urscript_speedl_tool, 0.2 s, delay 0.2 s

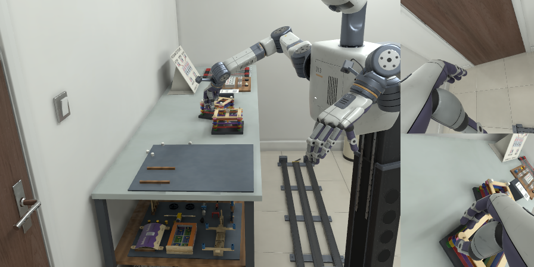R 14 612 1896, -2 100 1, -35 -1 93, 26, tips 15 26 125, 24 67 125, 6 67 126, -10 40 66, -21 39 59. L 281 393 847, 0 100 0, 95 0 30, 96, tips 15 12 123, 21 -106 124, 4 -106 125, -13 -107 122, -28 -104 102. Base. Camera 761, -2 37 93, 100 6 0

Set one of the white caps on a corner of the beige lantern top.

speedl(in_tool([0.219, -0.045, 0.053, -0.05, 0.03, -0.56]), a=5) # right
rq_move(191) # right
set_thumb([0.000, 0.000, 0.000]) # right
set_index([0.000, 0.000, 0.000]) # right
set_middle([0.000, 0.000, 0.000]) # right
set_ring([0.000, 0.000, 0.000]) # right
set_little([0.000, 0.000, 0.000]) # right
speedl(in_tool([0.000, 0.000, 0.000, 0.00, 0.00, 0.00]), a=5) # left
rq_move(0) # left
set_thumb([0.000, 0.000, 0.000]) # left
set_index([0.000, 0.000, 0.000]) # left
set_middle([0.000, 0.000, 0.000]) # left
set_ring([0.000, 0.000, 0.000]) # left
set_little([0.000, 0.000, 0.000]) # left
set_base([0.000, 0.000, 0.00])
